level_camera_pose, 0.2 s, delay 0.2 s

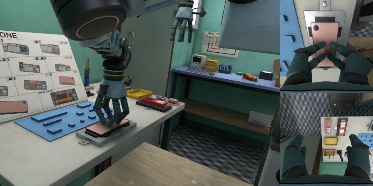R 187 -4 980, 0 100 0, -53 0 -85, 112, tips 19 -66 131, 19 66 131, -19 66 131, -19 -66 131. L -63 263 603, 1 100 0, 84 -1 -54, 9, tips 18 14 129, 19 -11 128, -19 -10 128, -19 10 128. Base. Camera 1119, 3 26 96, 99 -11 0
R547499495500600500447500415112t500500500i500500500m500500500r500500500 L484566401501600500584499446009t500500500i500500500m500500500r500500500 B500500500

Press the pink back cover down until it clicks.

R546499495500600500447500415112 L484567401500600500585500447017t500502502i500494502m500494502r500506502
